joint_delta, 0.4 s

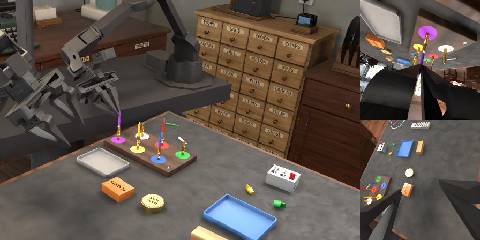R joints 20 9 98 29 40 147, 514 -234 201, 42 49 -77, 62 -77 -15, 66. L joints 82 40 77 -55 82 118, 293 21 97, 78 25 -57, -31 95 -1, 3. Camera 1185 -601 597, -65 63 -42, 65 75 10

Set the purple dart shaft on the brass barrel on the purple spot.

L502455584464417493497
